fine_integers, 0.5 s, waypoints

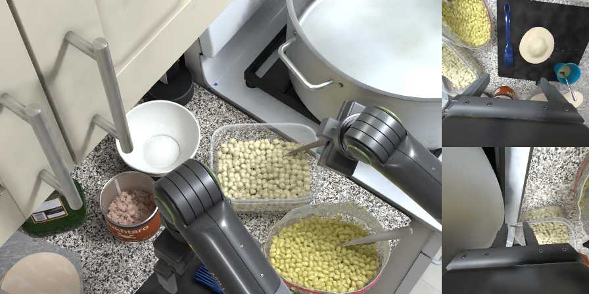R 574 -207 102, 41 -26 -87, -18 92 -35, 32. L 613 103 167, 0 0 -100, 0 100 0, 110. Camera 345 373 1185, 30 -37 -88, -80 -60 -1
57418,-20670,10201,-3569,26913,-4455,3203,61270,10302,16693,-19,-31393,-27,11000

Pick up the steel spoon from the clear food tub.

56274,-18990,9238,-5898,26795,-2454,3203,61267,10272,16705,-21,-31405,-29,11000
